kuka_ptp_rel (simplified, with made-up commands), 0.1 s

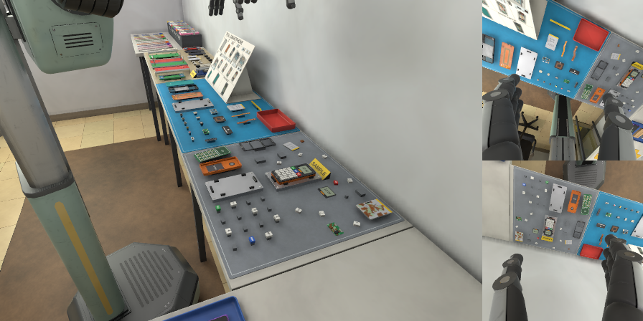R joints -15 141 35 112 -77 48 50, 446 -314 502, 0 0 -100, 0 100 0, 126, tips 0 -75 145, 23 74 147, 0 74 147, -23 74 147. L joints 130 4 -125 74 -72 47 -115, 596 51 429, 0 0 -100, 0 -100 0, 126, tips 0 76 145, 23 -74 147, 0 -74 147, -23 -74 147. Torso joints 882. Base. Camera -86 -874 557, 52 64 -56, 78 -63 0

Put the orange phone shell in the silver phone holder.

R: PTP_REL {A1 -0.05, A2 0.03, A3 -0.01, A4 -0.06, A5 0.02, A6 0.00, A7 -0.02}
L: PTP_REL {A1 -0.03, A2 -0.05, A3 -0.05, A4 -0.09, A5 0.01, A6 0.04, A7 -0.05}
SET_base({forward 0.8, left -1.7, turn_left 0.59})
